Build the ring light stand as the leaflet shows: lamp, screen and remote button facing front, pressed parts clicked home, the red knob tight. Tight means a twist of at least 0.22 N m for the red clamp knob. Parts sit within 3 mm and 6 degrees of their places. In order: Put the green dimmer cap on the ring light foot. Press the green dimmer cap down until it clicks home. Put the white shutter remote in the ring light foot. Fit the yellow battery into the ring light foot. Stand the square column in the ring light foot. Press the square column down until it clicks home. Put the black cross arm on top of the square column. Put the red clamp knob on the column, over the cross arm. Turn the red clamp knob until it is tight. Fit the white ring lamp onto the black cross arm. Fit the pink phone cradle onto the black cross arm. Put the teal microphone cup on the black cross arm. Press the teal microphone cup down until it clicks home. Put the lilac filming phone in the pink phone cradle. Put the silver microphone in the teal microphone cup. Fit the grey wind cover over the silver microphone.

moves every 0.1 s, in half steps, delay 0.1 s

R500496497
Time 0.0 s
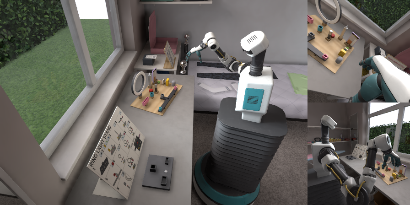C539 R578690622500600500408500539096t515488623i521606624m504606625r487607622l472604602e656700615

Rm500498500
Ri498500500m500481499r500489501l500498501
Ri496500500m500456485r500458494l502476507
Ri495500500m502444462r502436467l506446496
Rm502458456r503448447l507439468
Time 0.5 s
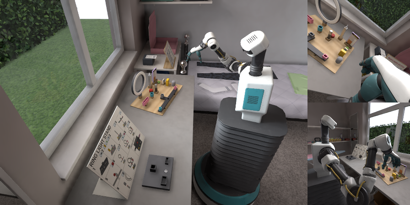C539 R578690622500600500408500539086t515488623i518605624m504573618r487578620l473590608e656700615

Ri498500500m502482468r502476456l504462454
Rl502488463
Rm500499494l500500483
Rt500501500i500499500m500500496r500501495l501500494
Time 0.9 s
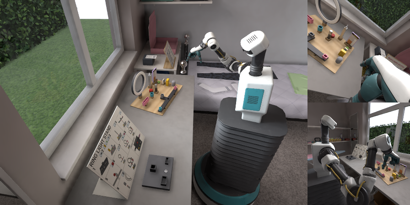C539 R578690622500600500408500539071t515488623i516605624m506544578r490540571l478539563e656700615

Rt500511501i500489501
Rt500514501i500488501m500500498
Rt500515501i500485501
Rt500513500i500486500
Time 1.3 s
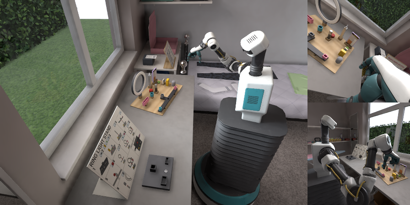C539 R578690622500600500408500539051t515501624i516592625m506544574r490540566l479539559e656700615

Rt500513500i500487500
Rt500513500i500488500
Rt500512500i500489500
Rt500509500i500495500
